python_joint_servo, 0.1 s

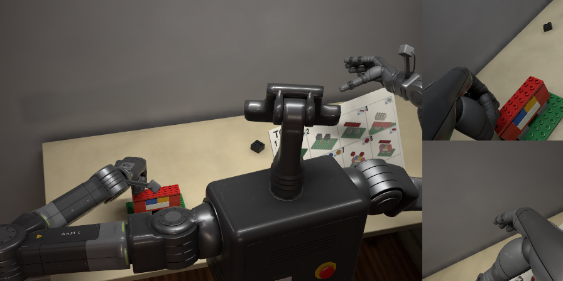R joints 14 57 48 136 81 -86 87, 370 -335 384, 51 74 -43, 82 -57 -1, 96, tips 15 -12 123, 21 106 124, 4 106 125, -13 107 122, -28 104 102. L joints 82 80 -94 135 44 -33 48, 405 201 113, 19 -22 -96, -84 47 -27, 0, tips 24 -46 82, 16 -53 126, 6 -43 76, -10 -40 67, -23 -39 62. Torso joints 249. Base. Camera -701 433 1297, 69 -26 -67, -33 -94 3
right.servo_j([0.240, 0.993, 0.835, 2.378, 1.417, -1.504, 1.523])
right.gripper.move(0.096)
right.move_thumb(0.015, -0.012, 0.123)
right.move_index(0.021, 0.106, 0.124)
right.move_middle(0.004, 0.106, 0.125)
right.move_ring(-0.013, 0.107, 0.122)
right.move_little(-0.028, 0.104, 0.102)
left.servo_j([1.428, 1.394, -1.645, 2.354, 0.766, -0.576, 0.841])
left.gripper.move(0.000)
left.move_thumb(0.024, -0.046, 0.082)
left.move_index(0.016, -0.053, 0.126)
left.move_middle(0.006, -0.043, 0.076)
left.move_ring(-0.010, -0.040, 0.067)
left.move_little(-0.023, -0.039, 0.062)
torso.move(0.249)
base.move(0.000, 0.000, 0.000)

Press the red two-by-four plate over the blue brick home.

left.servo_j([1.420, 1.395, -1.647, 2.355, 0.752, -0.572, 0.848])
left.move_thumb(0.022, -0.045, 0.080)
left.move_index(0.017, -0.049, 0.125)
left.move_middle(0.007, -0.044, 0.075)
left.move_ring(-0.010, -0.040, 0.066)
left.move_little(-0.022, -0.038, 0.060)
